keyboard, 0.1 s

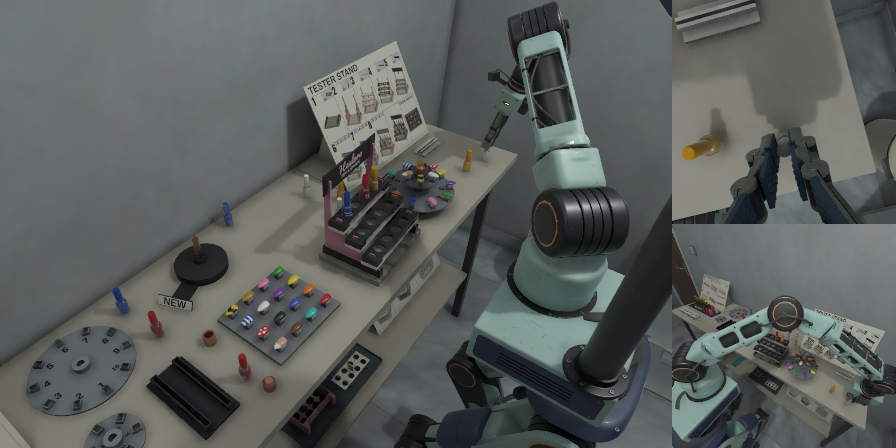R 443 728 1222, -19 97 14, 61 0 79, 13. Base. Camera 796, 0 65 76, 100 0 0

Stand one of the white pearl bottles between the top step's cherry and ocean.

> r1 x5
